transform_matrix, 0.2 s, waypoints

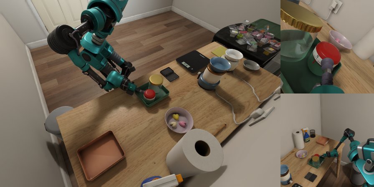R 360 -491 811, 97 -21 -16, -4 -71 70, 40. Camera 394 -907 1357, -8 60 -80, 98 18 3
matrix: 0.259 -0.041 0.965 0.360 0.671 -0.711 -0.210 -0.491 0.695 0.702 -0.157 0.811; gripper: 0.040

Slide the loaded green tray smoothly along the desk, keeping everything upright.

matrix: 0.280 -0.044 0.959 0.357 0.652 -0.724 -0.224 -0.491 0.704 0.688 -0.174 0.812
